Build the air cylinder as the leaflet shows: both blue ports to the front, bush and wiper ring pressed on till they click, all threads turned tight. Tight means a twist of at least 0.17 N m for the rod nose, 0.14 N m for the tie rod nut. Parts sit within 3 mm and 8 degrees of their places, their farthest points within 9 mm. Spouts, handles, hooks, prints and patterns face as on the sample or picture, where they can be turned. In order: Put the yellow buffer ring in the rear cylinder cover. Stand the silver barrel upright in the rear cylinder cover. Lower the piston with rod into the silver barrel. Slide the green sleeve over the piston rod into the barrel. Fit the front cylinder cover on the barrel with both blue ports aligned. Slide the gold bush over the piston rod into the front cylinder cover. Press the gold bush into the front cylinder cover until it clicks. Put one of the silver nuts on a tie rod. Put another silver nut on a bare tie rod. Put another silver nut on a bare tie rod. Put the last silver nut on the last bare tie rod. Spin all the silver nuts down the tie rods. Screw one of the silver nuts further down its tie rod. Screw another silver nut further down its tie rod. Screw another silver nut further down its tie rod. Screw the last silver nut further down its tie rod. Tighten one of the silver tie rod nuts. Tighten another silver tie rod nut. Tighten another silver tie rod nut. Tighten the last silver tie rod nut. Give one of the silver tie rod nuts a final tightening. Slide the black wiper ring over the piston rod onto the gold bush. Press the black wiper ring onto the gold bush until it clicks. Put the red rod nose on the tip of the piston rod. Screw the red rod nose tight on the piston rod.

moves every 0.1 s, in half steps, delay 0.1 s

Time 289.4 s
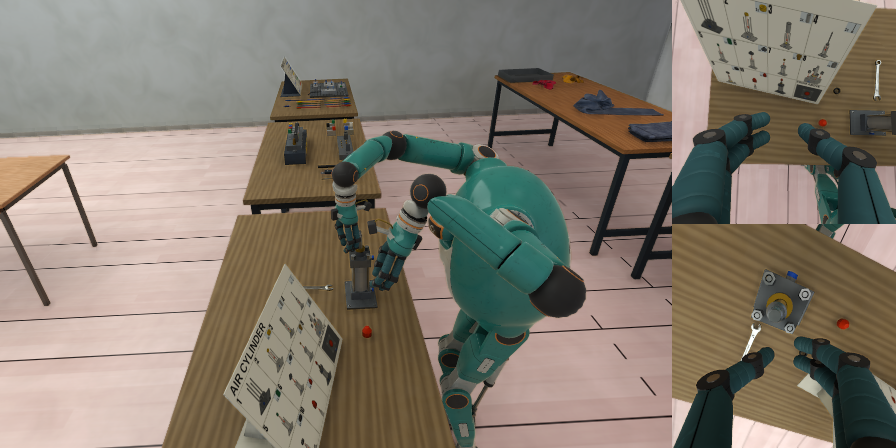C530 R499673522501600500551500414021t500481645i512519646m488518647e540619584 L517646445458591500499500600030t500524646i512477647m488477647e593623400

R480486496500438500500
R482486496500438500500
R482486498501438503500
R484488499501438504500
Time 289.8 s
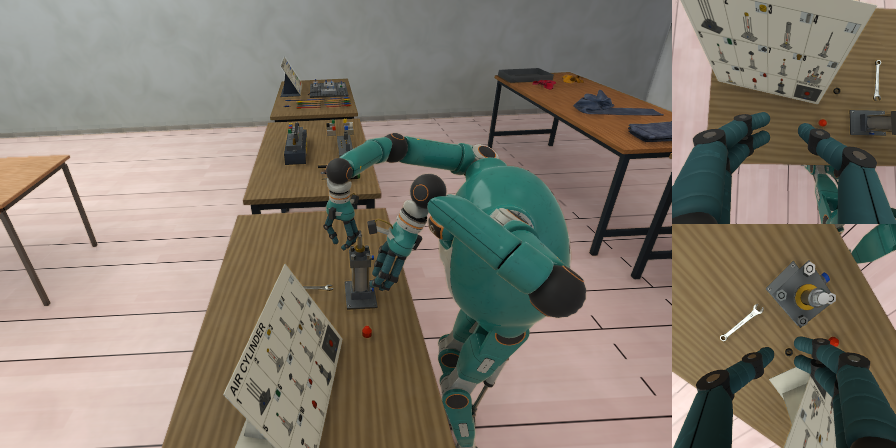C530 R495670521500600500584500446021t500480645i512519646m488519647e541620580 L517646445458591500499500600030t500524646i512477647m488477647e593623400

R485490500498438506500
R485490500498438506500
R489492503500444506500
R491492501500450506500
